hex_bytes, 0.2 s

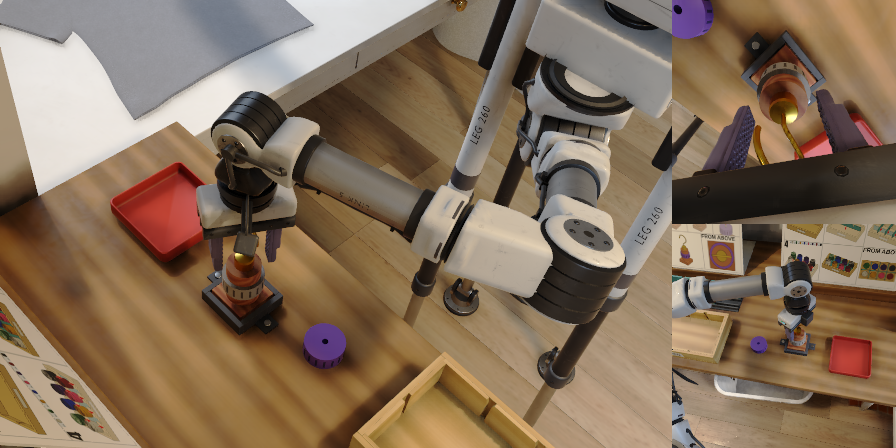R -20 837 620, 0 100 0, -96 0 -28, 58. Base. Camera 1784, 9 77 63, 99 -12 0

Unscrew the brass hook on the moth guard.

8067FE80C800800800D5D800800800
